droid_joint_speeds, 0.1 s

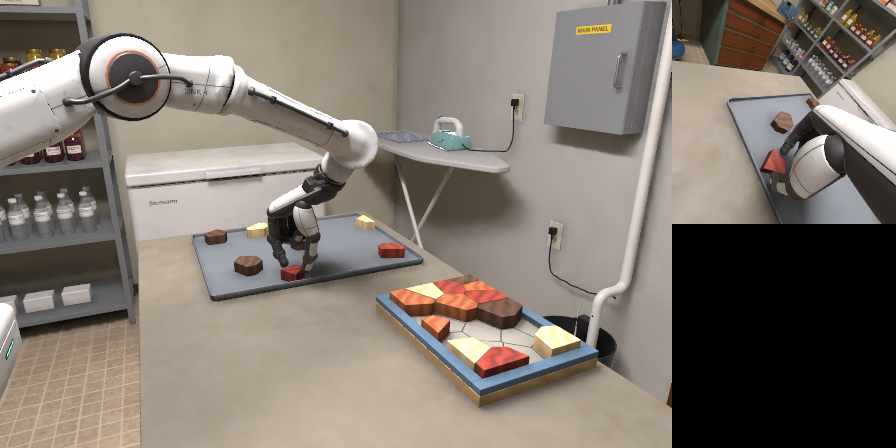R joints -18 62 51 8 95 -145, 659 327 882, 0 0 -100, -55 84 0, 21, tips 21 37 177, 22 96 178, 9 62 105, -14 57 94, -30 56 84. Torso joints 554. Base. Camera 388 -586 1283, 35 88 -32, 93 -38 -2

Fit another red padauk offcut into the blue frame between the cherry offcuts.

[0.01, 0.02, -0.02, -0.01, 0.01, -0.01, 0.89, 0.000, 0.030, 0.000, 0.000, -0.020, 0.000, 0.000, 0.000, 0.000, 0.000, 0.000, 0.000, 0.000, 0.000, 0.000, 0.000, 0.000, 0.000, 0.00]
